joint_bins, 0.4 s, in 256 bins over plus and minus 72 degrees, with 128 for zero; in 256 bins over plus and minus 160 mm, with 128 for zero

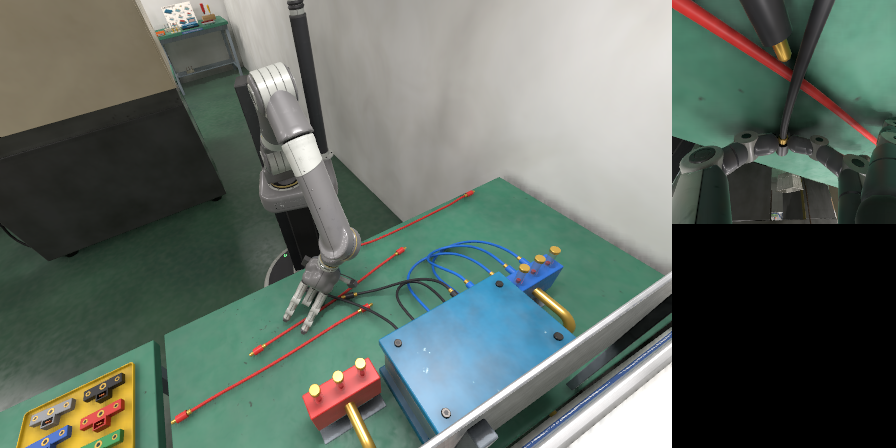R joints -13 33 4 112 -45 66 48, 492 27 6, -17 -41 -90, 87 -48 5, 10, tips 0 -19 157, 30 124 157, 0 14 160, -30 112 166. Torso joints 682. Base. Camera 1047 119 811, -72 3 -70, 16 98 -12

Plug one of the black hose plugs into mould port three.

128 126 128 128 128 130 127 0 128 128 128 128 127 128 128 128 128 128 120 133 128 128 128 128
